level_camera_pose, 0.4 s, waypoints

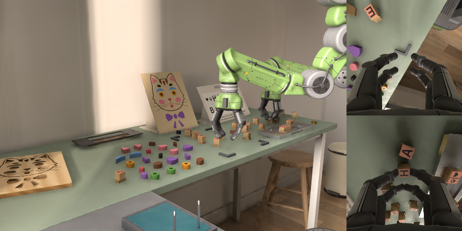R 465 378 1620, -5 100 -5, 72 0 -69, 18, tips 18 -17 146, 18 17 146, -18 5 141, -18 -5 141. L 191 328 1158, 0 100 -1, 90 -1 -44, 28, tips 18 22 147, 18 -22 147, -18 -22 146, -18 22 147. Base. Camera 1170, 0 22 98, 100 0 0
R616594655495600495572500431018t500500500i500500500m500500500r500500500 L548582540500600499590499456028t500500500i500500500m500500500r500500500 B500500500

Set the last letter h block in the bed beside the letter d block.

R618587653495600495571500430003t500526488i500465481m500479488r500521488 L553584572498600500521500402027t500499499r500499500
